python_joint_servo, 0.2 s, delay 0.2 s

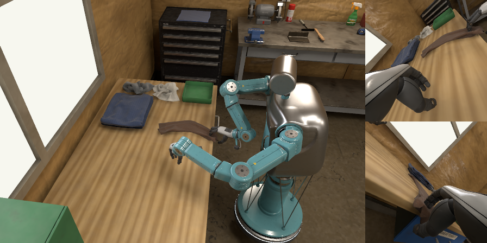R joints 108 -15 -131 117 54 -115 164, 430 -43 817, 46 -22 -86, 78 -36 51, 56, tips 15 13 125, 21 83 125, 4 84 125. L joints 92 48 -76 79 99 -62 -29, 619 240 902, 0 0 -100, -57 82 0, 31, tips 15 -24 124, 21 -70 125, 4 -70 125. Torso joints 210. Base. Camera 444 1212 1979, 11 -76 -64, -99 -15 1
right.servo_j([1.887, -0.264, -2.287, 2.044, 0.940, -2.015, 2.862])
right.gripper.move(0.056)
right.move_thumb(0.015, 0.013, 0.125)
right.move_index(0.021, 0.083, 0.125)
right.move_middle(0.004, 0.084, 0.125)
left.servo_j([1.612, 0.842, -1.320, 1.382, 1.729, -1.086, -0.500])
left.gripper.move(0.031)
left.move_thumb(0.015, -0.024, 0.124)
left.move_index(0.021, -0.070, 0.125)
left.move_middle(0.004, -0.070, 0.125)
torso.move(0.210)
base.move(0.000, 0.000, 0.000)

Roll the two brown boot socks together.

right.servo_j([1.901, -0.276, -2.286, 2.058, 0.964, -2.010, 2.881])
right.gripper.move(0.044)
right.move_thumb(0.015, 0.018, 0.125)
right.move_index(0.021, 0.076, 0.125)
right.move_middle(0.004, 0.077, 0.125)
left.servo_j([1.613, 0.843, -1.320, 1.383, 1.729, -1.087, -0.499])
left.move_middle(0.004, -0.069, 0.125)
